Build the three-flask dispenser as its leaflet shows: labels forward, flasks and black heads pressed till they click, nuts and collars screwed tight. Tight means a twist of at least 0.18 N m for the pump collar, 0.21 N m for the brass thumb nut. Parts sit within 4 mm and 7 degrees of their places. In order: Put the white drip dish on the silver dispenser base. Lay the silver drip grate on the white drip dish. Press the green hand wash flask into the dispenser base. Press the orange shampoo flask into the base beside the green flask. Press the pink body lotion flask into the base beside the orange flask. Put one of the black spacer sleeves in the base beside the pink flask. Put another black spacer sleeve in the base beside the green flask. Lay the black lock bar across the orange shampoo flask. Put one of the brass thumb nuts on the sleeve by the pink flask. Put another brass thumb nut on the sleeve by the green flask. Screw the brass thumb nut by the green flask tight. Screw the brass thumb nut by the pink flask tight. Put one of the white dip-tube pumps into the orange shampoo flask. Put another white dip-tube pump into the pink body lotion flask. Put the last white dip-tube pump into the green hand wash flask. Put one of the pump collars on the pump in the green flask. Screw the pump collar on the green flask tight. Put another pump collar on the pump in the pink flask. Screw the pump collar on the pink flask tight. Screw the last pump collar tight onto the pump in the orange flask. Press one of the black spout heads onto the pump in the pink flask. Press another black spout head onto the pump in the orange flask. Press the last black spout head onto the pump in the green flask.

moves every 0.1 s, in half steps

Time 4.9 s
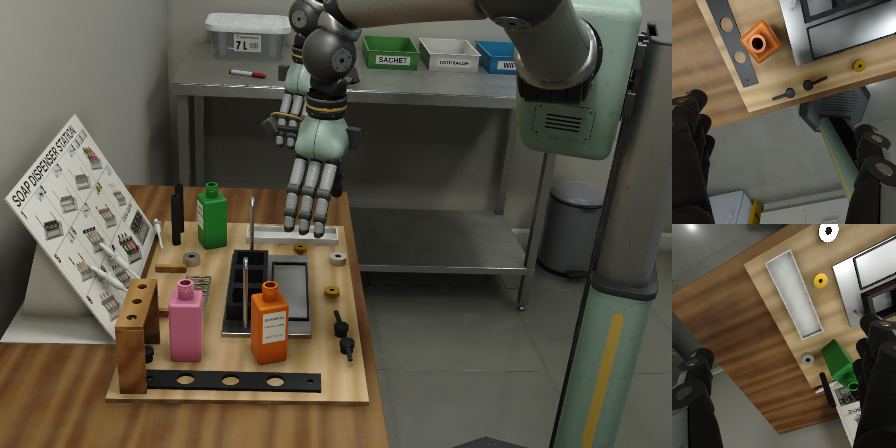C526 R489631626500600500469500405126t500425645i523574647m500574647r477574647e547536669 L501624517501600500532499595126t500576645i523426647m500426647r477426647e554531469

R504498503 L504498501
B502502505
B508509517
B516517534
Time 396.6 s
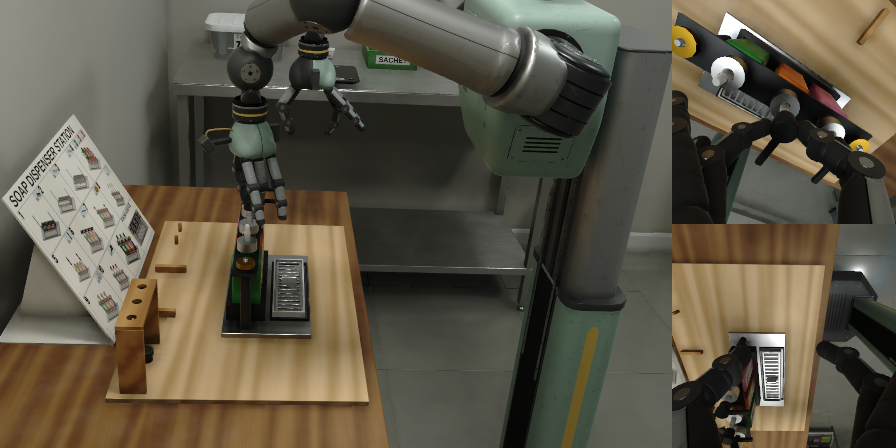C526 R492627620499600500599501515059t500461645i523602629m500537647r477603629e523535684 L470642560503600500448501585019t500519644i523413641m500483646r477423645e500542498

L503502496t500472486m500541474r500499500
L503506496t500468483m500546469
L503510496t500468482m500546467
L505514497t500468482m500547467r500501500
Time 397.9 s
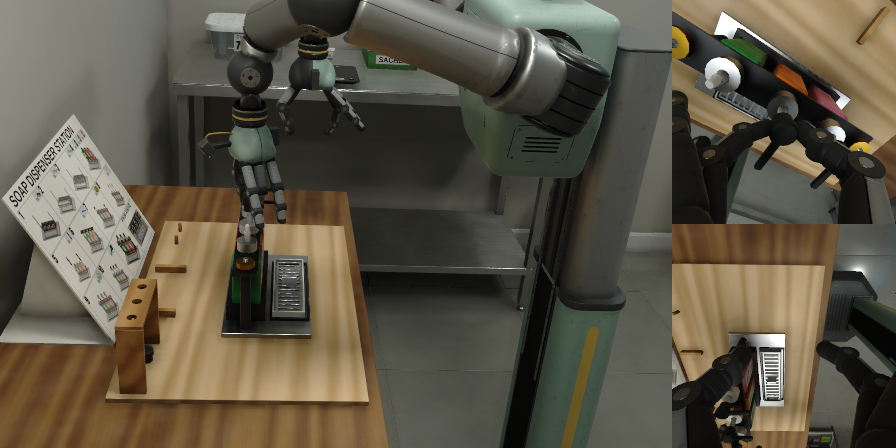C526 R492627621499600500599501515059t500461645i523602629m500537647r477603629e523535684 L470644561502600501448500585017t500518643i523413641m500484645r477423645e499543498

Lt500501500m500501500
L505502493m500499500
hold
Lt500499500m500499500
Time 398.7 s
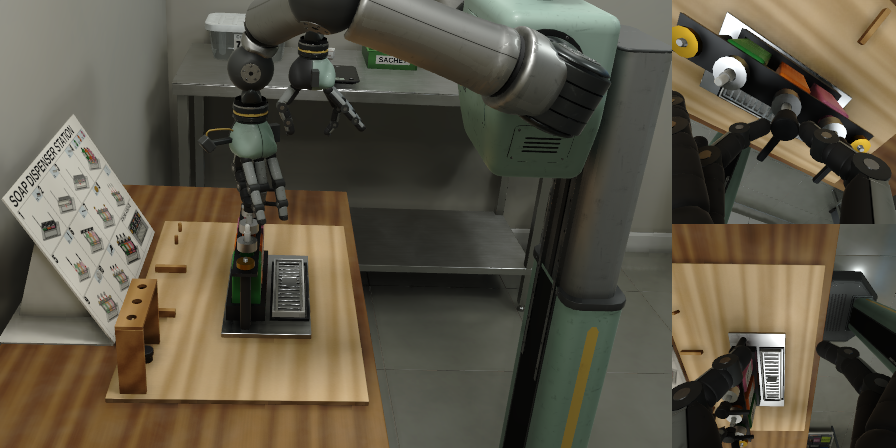C526 R492627620499600500599501515059t500461645i523602629m500537647r477603629e523535684 L471641560503600500448501585024t500522643i523411640m500480646r477420644e500542497

L502466498t500499500
L503472496502500502500t500500501i500496497m500499500r500493496
L503480496t500502502i500487489m500500501r500477485
L503488496t500499502m500503501
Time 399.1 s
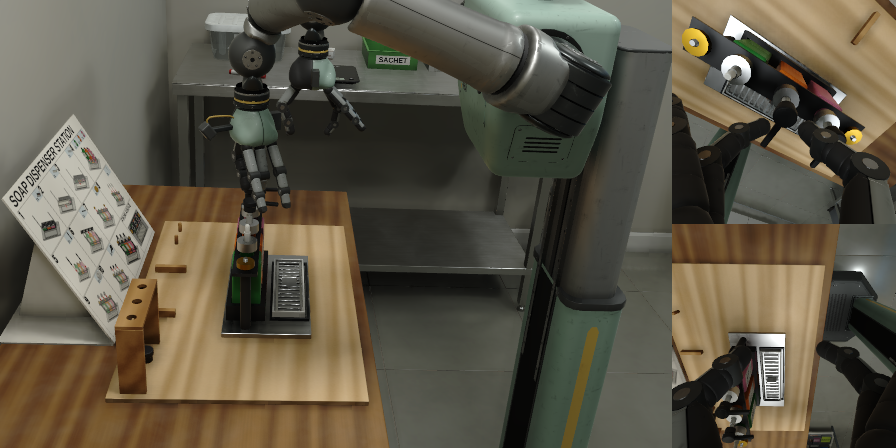C526 R492627620499600500599501515059t500461645i523602629m500537647r477603629e523535684 L470636560502600501448500585025t500523644i523406636m500480646r477406636e501539496

L502494498t500497501
Lt500496500m500505500
Lt500495500m500506500
L504502499t500495500m500506500
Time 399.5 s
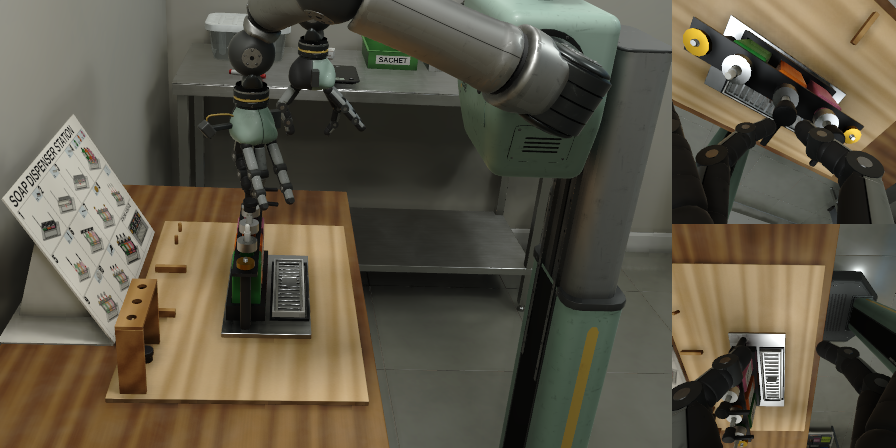C526 R492627620499600500599501515059t500461645i523602629m500537647r477603629e523535684 L470636560502600501448500585015t500518645i523402634m500486647r477398629e501538496

Lt500495500m500506500
L503504496t500495500m500506500
Lt500495500m500506500
L502504498t500495500m500506499
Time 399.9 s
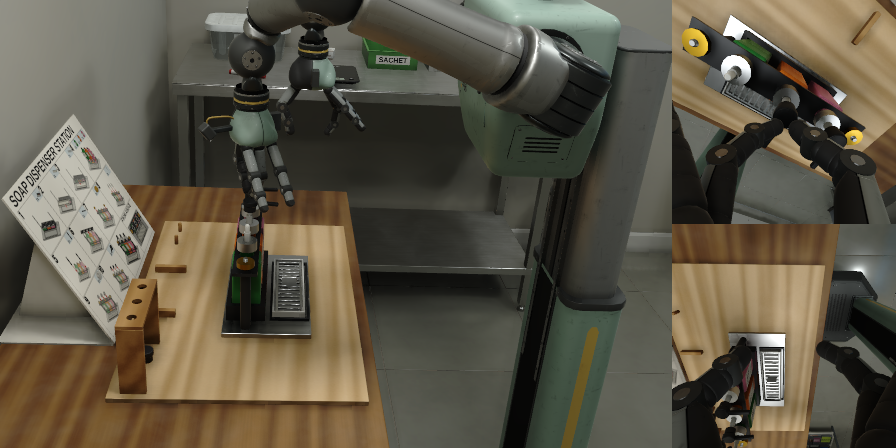C526 R492627620499600500599501515059t500461645i523602629m500537647r477603629e523535684 L470637560502600501448500585002t500513645i523402633m500493647r477398629e501539496

L502504498t500495500
L502506498t500495500m500502500
L503506496t500495500
L505508497t500495498m500508496r500501501
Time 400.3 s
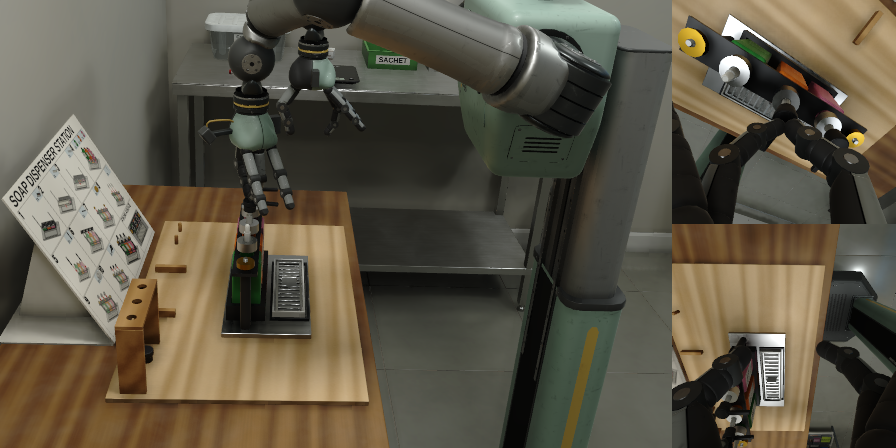C526 R492627620499600500599501515059t500461645i523602629m500537647r477603629e523535684 L470638560502600501448500585000t500509645i523402633m500494647r477397629e501540496

L505512497t500490495i500501500m500518491r500506505
L505520497t500476486i500501501m500536475
L505524495t500464473i500502502m500550451r500506505
L505526495t500460466i500502502m500552441r500506505
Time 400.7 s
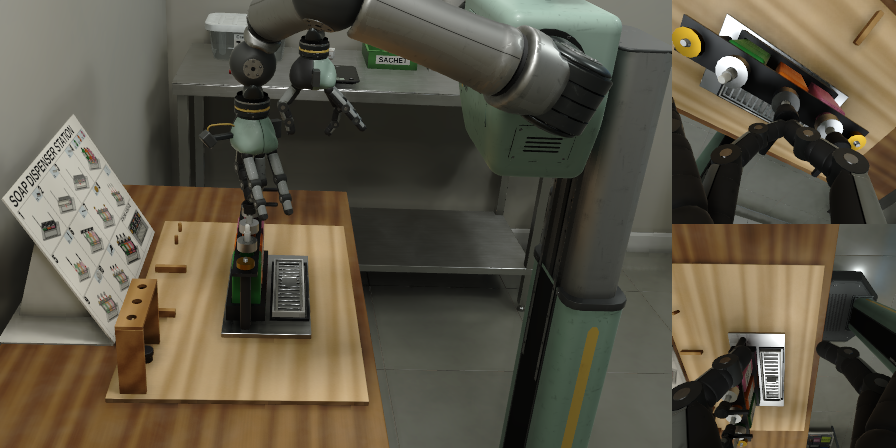C526 R492627620499600500599501515059t500461645i523602629m500537647r477603629e523535684 L471640560501600501448499585000t500507643i523405636m500497645r477404635e500541496

L503524494t500461467i500504503r500506505
L503522494t500462468i500505503r500507505
Li500503502m500552442r500504503
hold
Lt500463469i500504502r500502501
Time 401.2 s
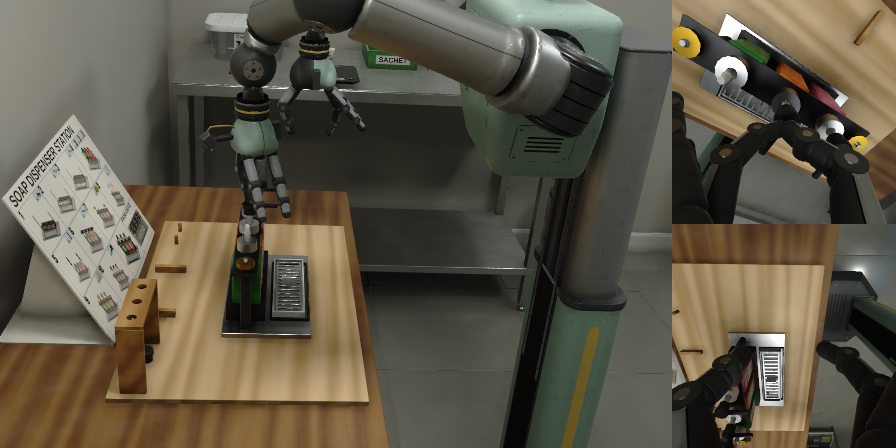C526 R492627620499600500599501515059t500461645i523602629m500537647r477603629e522535684 L471640560501600502448499585000t500506642i523410640m500496645r477410640e500541496

Li500504502r500501501
Li500504502
Li500505502r500502501
L503516496i500505502r500501501
L503508496t500463470m500552444
L503496496t500473481i500496498m500542463r500496497
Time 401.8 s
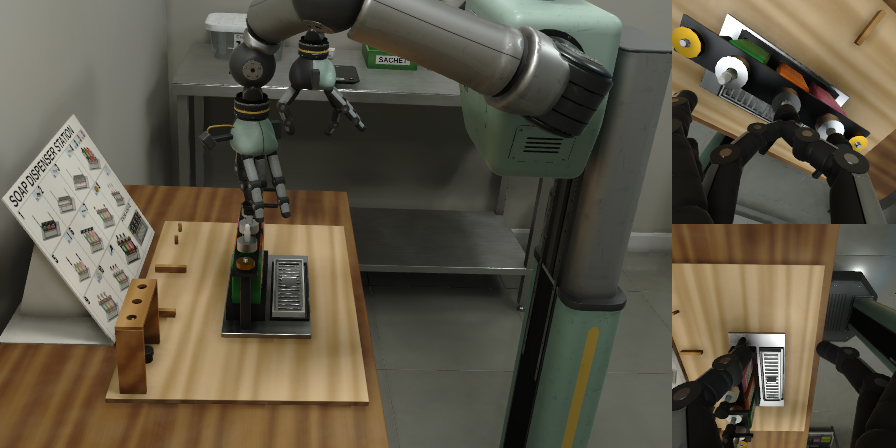C526 R492627620499600500599501515059t500461645i523602629m500537647r477603629e522535684 L471640560502600501448500585000t500506643i523419644m500496645r477412641e500541496

L503482496t500498496i500485491m500512491r500490492
L502468498t500517502i500485491m500485501
L504464499t500518502i500487491m500481501r500490492
L506472499i500490492r500492494
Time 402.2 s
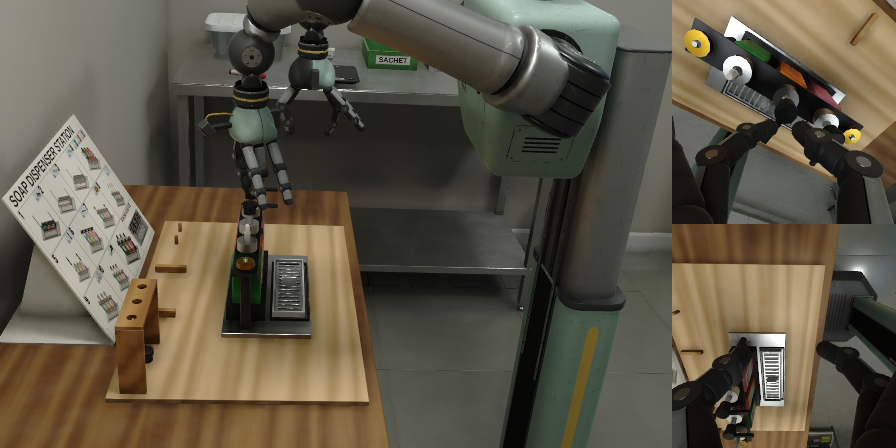C526 R492627620499600500599501515059t500461645i523602629m500537647r477603629e523535684 L470635559502600501448500585018t500519644i523403634m500483646r477401632e501538496

L504482499m500490501
hold
hold
hold
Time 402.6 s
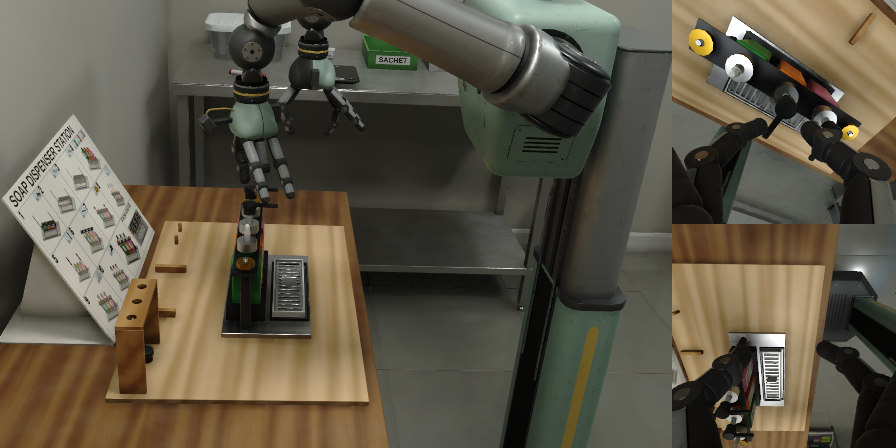C526 R492627620499600500599501515059t500461645i523602629m500537647r477603629e523535684 L470633560502600501448500585030t500525645i523398629m500477646r477397629e502537496

hold
L501488490501490504500
L497478479503476508500
L492478458506456513500e514492447
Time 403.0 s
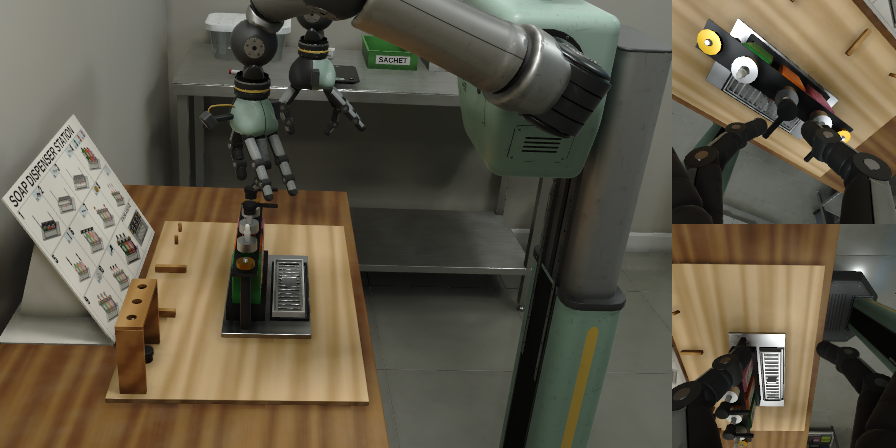C526 R492627621499600500599501515059t500461645i523602629m500537647r477603629e523535684 L469630557497600502438497578030t500525645i523398629m500477646r477397629e502536493

L486486441512438518500
L480494426517424521500
L477498418523412523500
L477500418529410522500
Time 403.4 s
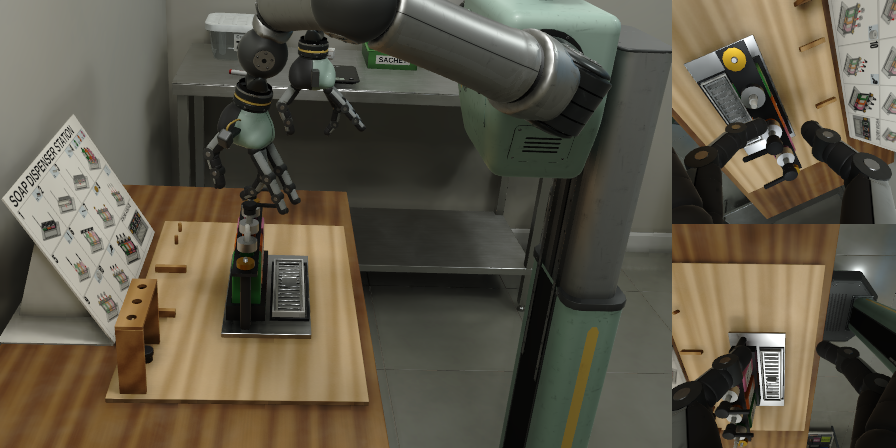C526 R492627620499600500599501515059t500461645i523602629m500537647r477603629e523535684 L464629541479597509407477528030t500525645i523398629m500477646r477397629e508539473

L479500418533412521500e544532401
L478500416538412520500e552534402
L477500418542412518500
L477506418548416517500
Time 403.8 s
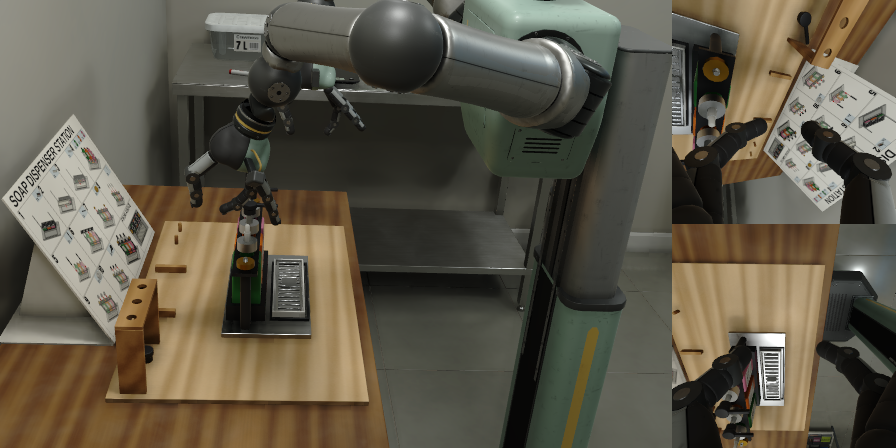C526 R492627620499600500599501515059t500461645i523602629m500537647r477603629e523535684 L458629524457589515416467457030t500525645i523398629m500477646r477397629e519547451

L477514420552420516500
L477534418557422514500
L479554424557428512500e576576432
L481580433553440510500e570576447
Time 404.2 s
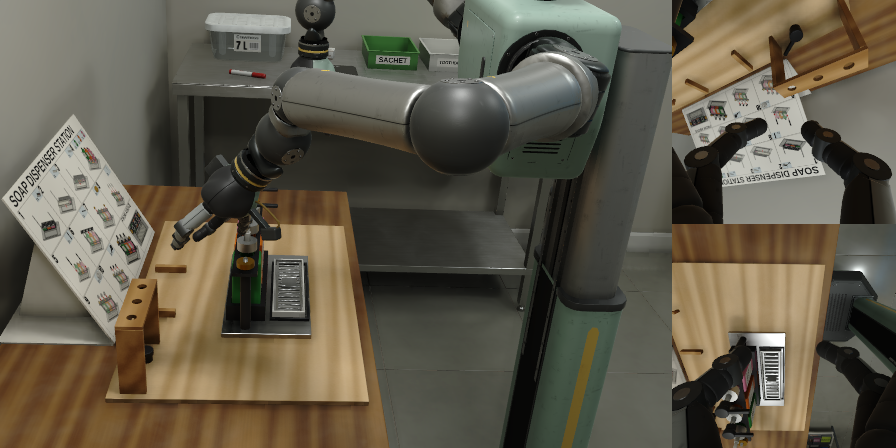C526 R492627620499600500599501515059t500461645i523602629m500537647r477603629e523535684 L452638507439577521457491410030t500525645i523398629m500477646r477397629e535562433

L485596447545454508500e552570463
L491606466529472506500e527560484
L496606483516486504500
L501598496
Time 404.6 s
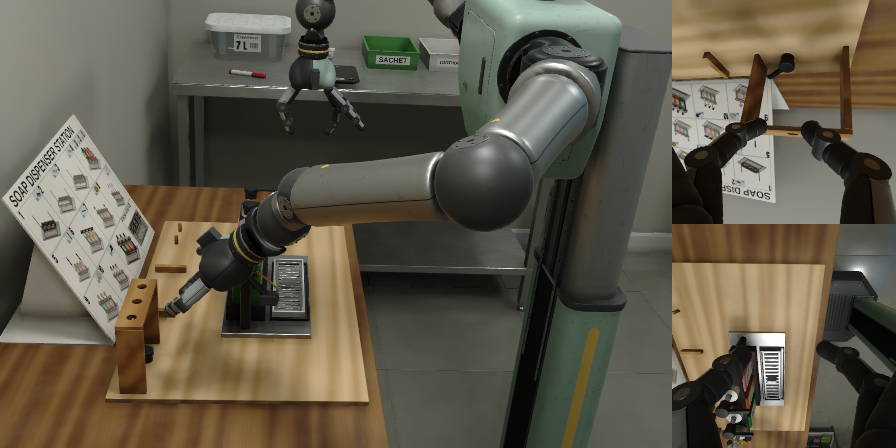C526 R492627620499600500599501515059t500461645i523602629m500537647r477603629e523535684 L449660500433571522477508403030t500525645i523398629m500477646r477397629e542575429

L501582504
L501556506500502502500
L501534504
L502514502
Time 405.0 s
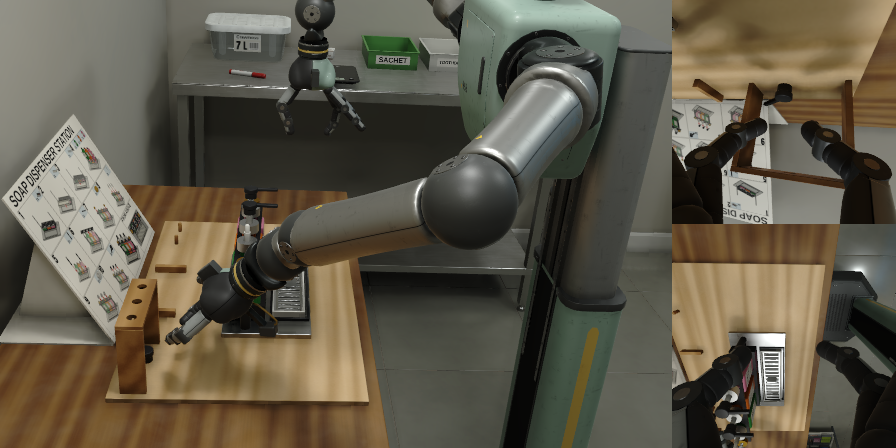C526 R492627620499600500599501515059t500461645i523602629m500537647r477603629e523535684 L449671500433570523476508403030t500525645i523398629m500477646r477397629e540582431

hold
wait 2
L502498502
L501498504
L501496504
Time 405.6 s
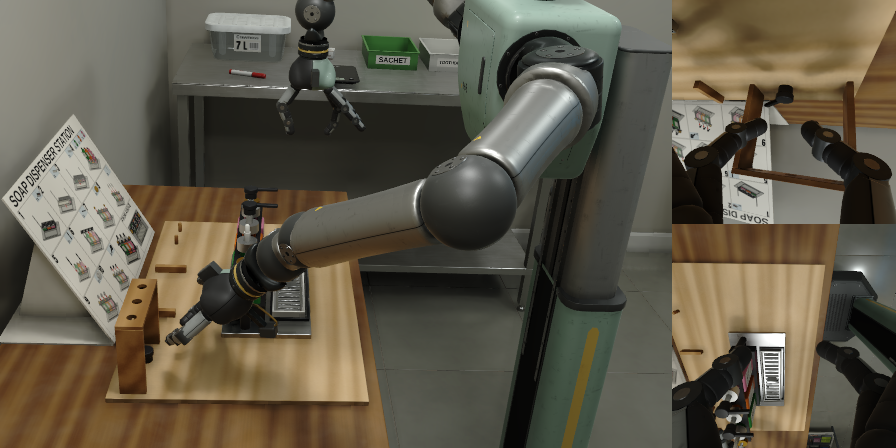C526 R492627620499600500599501515059t500461645i523602629m500537647r477603629e523535684 L449671501433570523476508403030t500525645i523398629m500477646r477397629e539582431

hold
hold
hold
L496504501
L489510505
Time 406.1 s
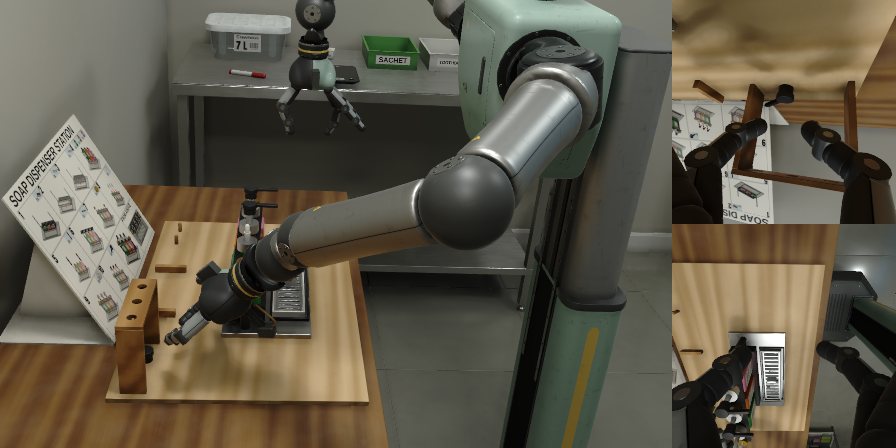C526 R492627620499600500599501515059t500461645i523602629m500537647r477603629e523535684 L448672501432570523476508403030t500525645i523398629m500477646r477397629e539582431

L483520508
L475528508e464508523
L470532510e462512527
L468532512
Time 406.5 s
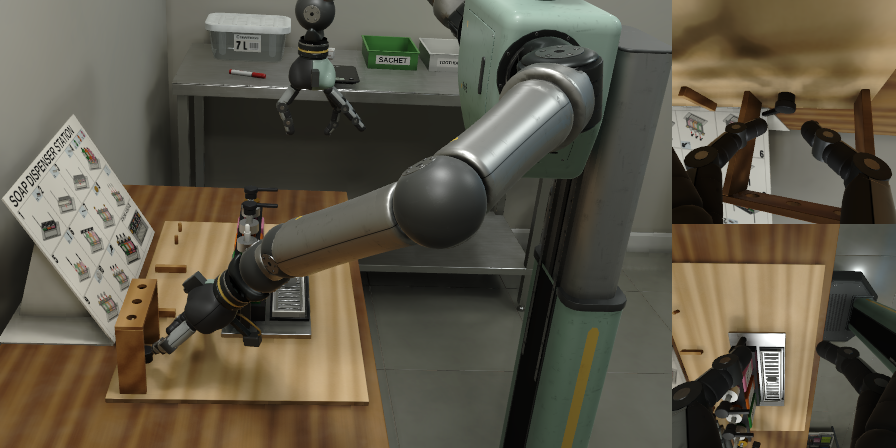C526 R492627620499600500599501515059t500461645i523602629m500537647r477603629e523535684 L442678503433570523476508403030t500525645i523398629m500477646r477397629e533584435

L470534510
L473528508
L479524507
L483516506t500499500m500501500
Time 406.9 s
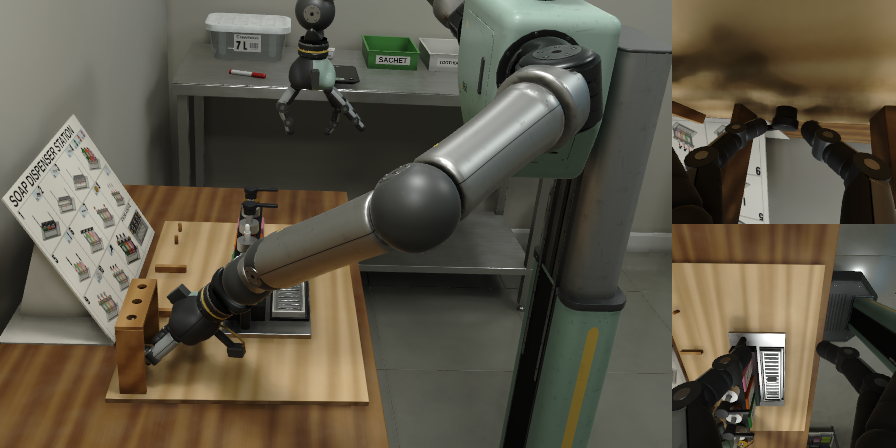C526 R492627620499600500599501515059t500461645i523602629m500537647r477603629e523535684 L436685505433570523476508403030t500525645i523398629m500477646r477397629e527589440

L489512505t500496500m500504500
L495508503
L500502502t500496500m500504500
Lt500496500m500504500
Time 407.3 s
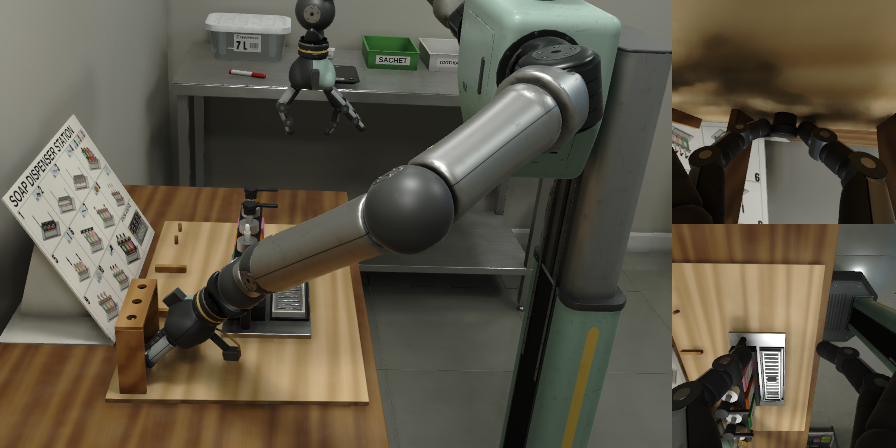C526 R492627620499600500599501515059t500461645i523602629m500537647r477603629e523535684 L435686505433570523476508403024t500521645i523398629m500480647r477397629e526590442

Lt500496499m500507498
Lt500487495i500505504m500521491r500503503
Lt500478490i500506505m500533482r500506505
Lt500476488i500506505m500535480r500507505
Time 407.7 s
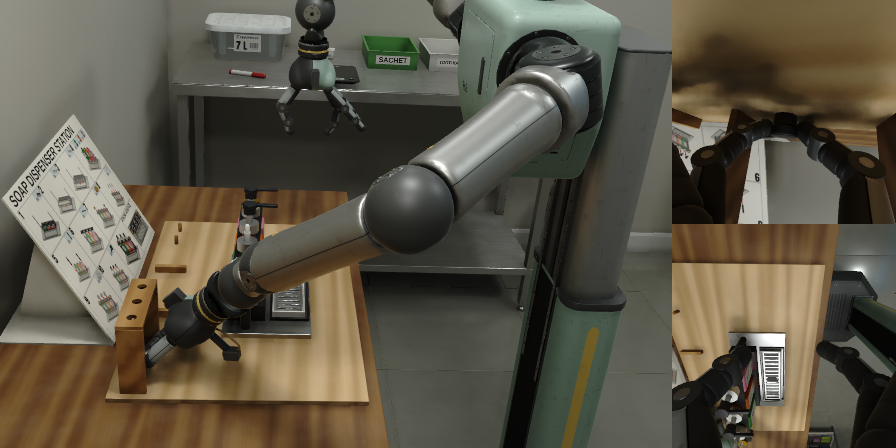C526 R492627620499600500599501515059t500461645i523602629m500537647r477603629e523535684 L435686505433570523476508403019t500520644i523402633m500483645r477401633e526590442

Lt500475488i500506505m500535480r500506505
Li500507505m500535481r500506505
L502498498t500476489i500507505r500507505
Li500507504
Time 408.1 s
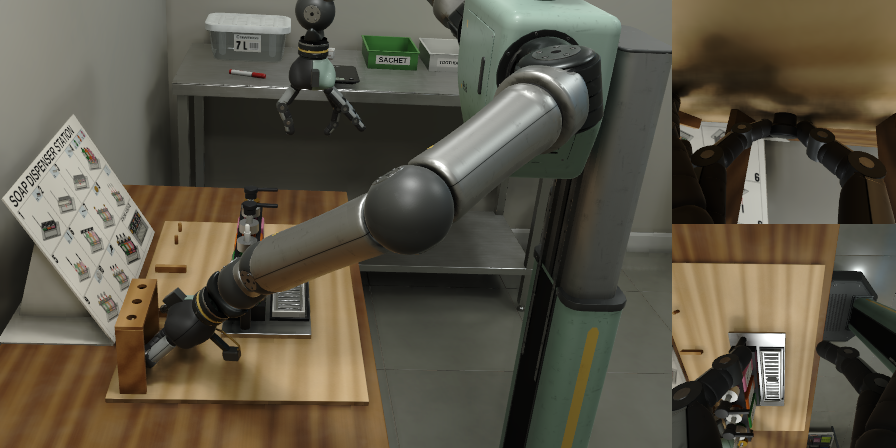C526 R492627620499600500599501515059t500461645i523602629m500537647r477603629e523535684 L435686505433570523476508403019t500519644i523409638m500483645r477409639e526590442

Li500507504r500504503
Li500507504r500505503
Li500507504r500504502
Li500507504r500501501
L504498499i500507504r500502501
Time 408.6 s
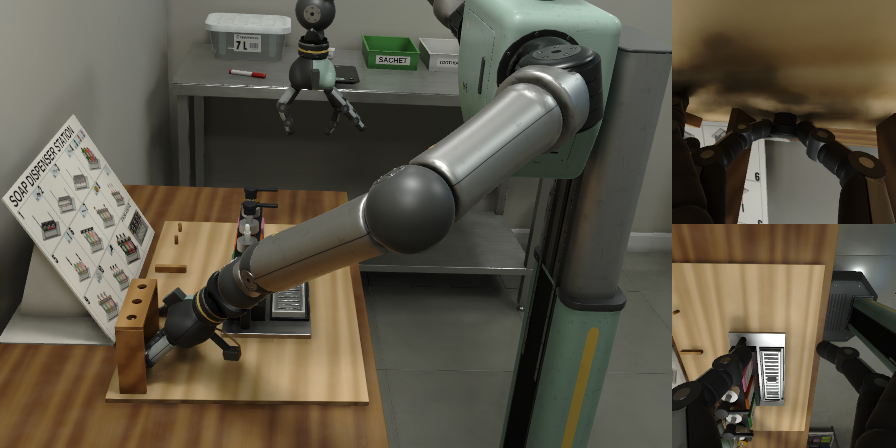C526 R492627620499600500599501515059t500461645i523602629m500537647r477603629e523535684 L435686505433570523476509403019t500519644i523414641m500483645r477413641e526590442

L508492497
L517484494i500506503r500501500
L527474492r500501500
L538464491i500503501r500502501
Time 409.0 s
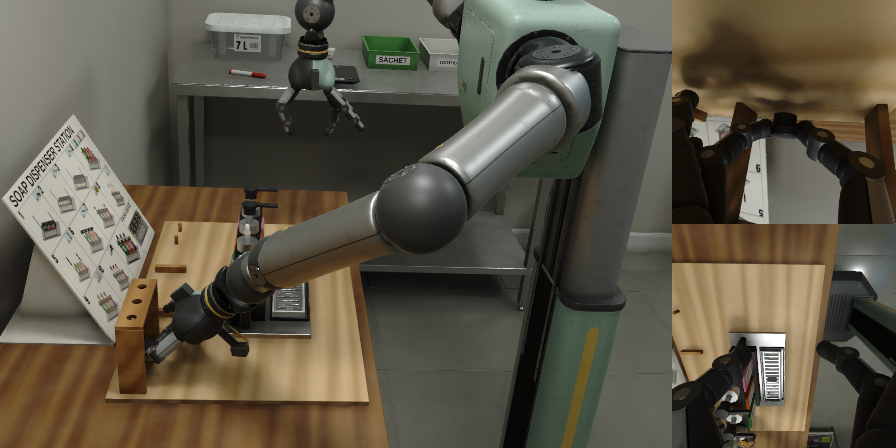C526 R492627620499600500599501515059t500461645i523602629m500537647r477603629e523535684 L439682504433570523476508403019t500519644i523420644m500483645r477416643e529588439

L544456490r500504502
L544456490
L538460491e525474479
L531464492e523478483
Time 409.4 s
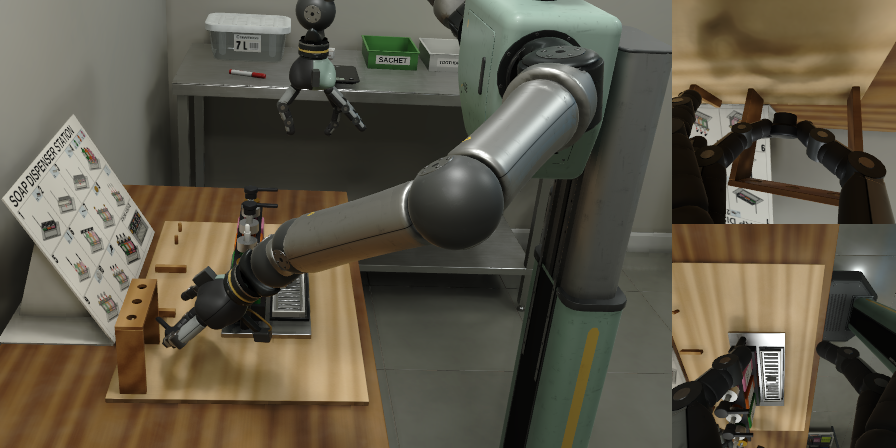C526 R492627620499600500599501515059t500461645i523602629m500537647r477603629e523535684 L448673501432570523476508403019t500519644i523422645m500483645r477420644e536583433

L521466495498500498500r500502501
L510456497
L506440501
L504424501498502500500
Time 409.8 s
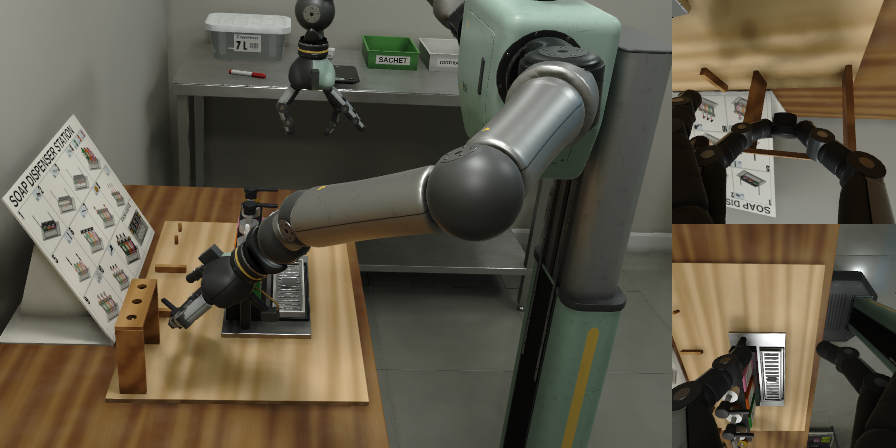C526 R492627620499600500599501515059t500461645i523602629m500537647r477603629e523535684 L450663501433571522476507403019t500519644i523422645m500483645r477421645e541579430

L503410505496506497500
L504404513491514493500e494450501
L509402523484528488500e478440511
L514412532475544480500e462434523
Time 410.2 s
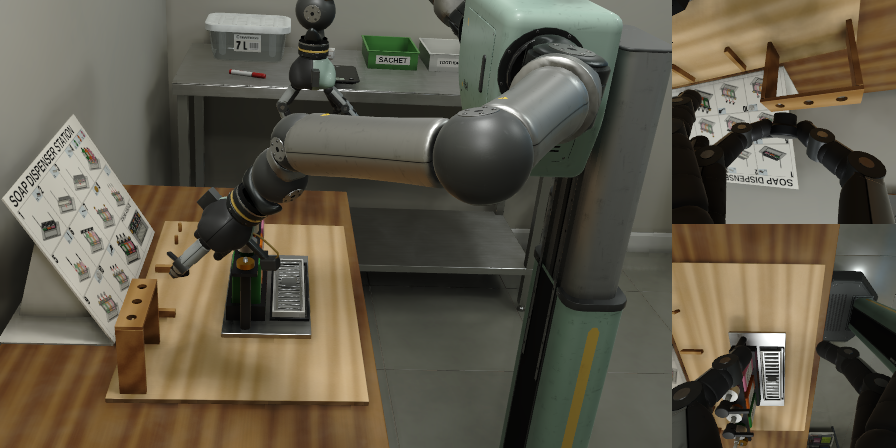C526 R492627620499600500599501515059t500461645i523602629m500537647r477603629e522534684 L451643504441577525461501408019t500519644i523422645m500483645r477421645e541568429

L518434541469558475500e446440537
L519450549471570474500e437442548
L521476549476574472500e434454553
L521488551481580475500e433458561
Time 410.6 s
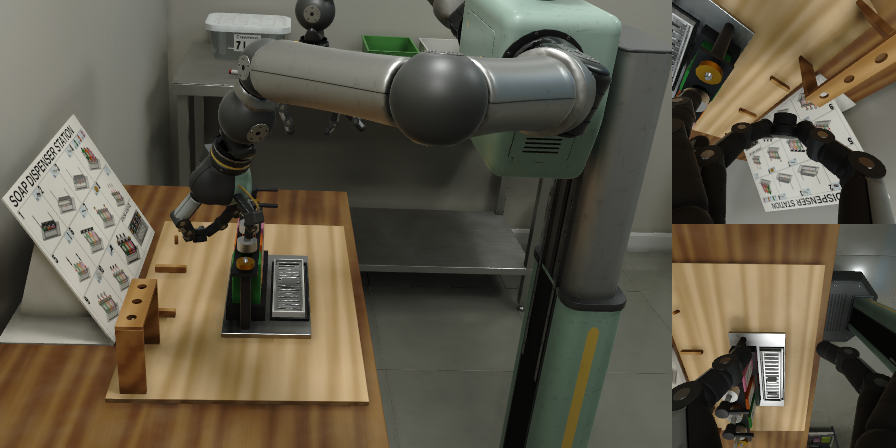C526 R492627620499600500599501515059t500461645i523602629m500537647r477603629e523535684 L456635514472591531419496441019t500519644i523422645m500483645r477421645e530557438

L521496551489580476500
L521496549497580477500
L523498550503582478500
L523500550511582479500
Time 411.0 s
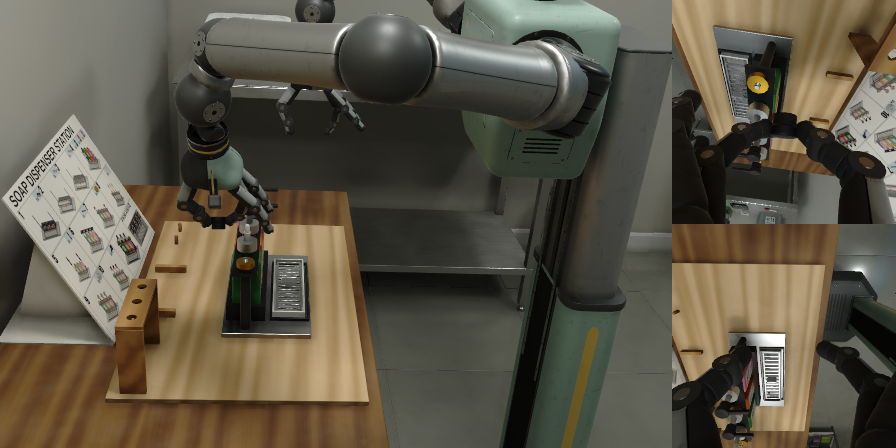C526 R492627620499600500599501515059t500461645i523602629m500537647r477603629e523535684 L461635525509593537400510499019t500519644i523422645m500483645r477421645e516551452

L521500551519580480500
L521500549527578484500
L523500550533574484500e449490604
L522502546536568485500
